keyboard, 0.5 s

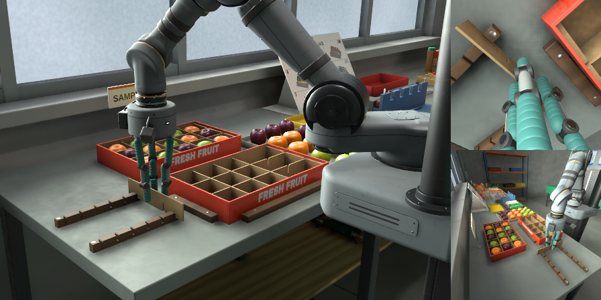R -148 458 1039, 1 100 -1, 72 0 70, 28. Base. Camera 497, 0 33 95, 100 -1 0

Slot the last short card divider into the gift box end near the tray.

> x20
